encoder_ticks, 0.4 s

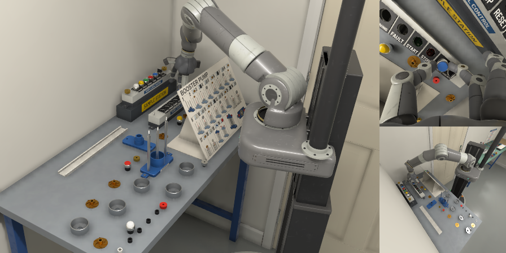R joints 29 63 -40 79 37 62 -33, 477 -528 950, 13 -1 -99, 35 -93 6, 22, tips 0 -24 175, 30 94 176, 0 21 178, -30 97 176. Torso joints 893. Base. Camera 139 1292 1903, 13 -84 -53, -98 -19 6
2380,2761,1588,2950,2468,2755,1669,22,0,-24,175,30,94,176,0,21,178,-30,97,176,893,0,0,2048

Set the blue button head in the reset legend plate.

2381,2763,1589,2949,2470,2752,1669,8,0,-16,172,30,94,176,0,7,173,-30,97,176,893,0,0,2048
